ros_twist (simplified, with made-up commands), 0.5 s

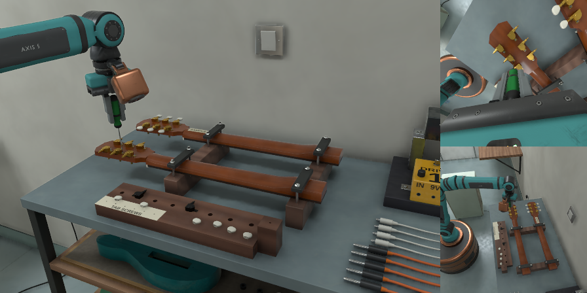R 724 -194 191, 0 0 -100, 83 -57 1, 20. Base. Camera -72 -845 555, 83 37 -42, 39 -92 -4

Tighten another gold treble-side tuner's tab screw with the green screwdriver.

twist: {linear: {x: 0.001, y: 0.000, z: 0.005}, angular: {x: 0.01, y: 0.00, z: -1.42}}
gripper: {position: 0.000}
cmd_vel: {linear: {x: 0.000, y: 0.000}, angular: {z: 0.000}}
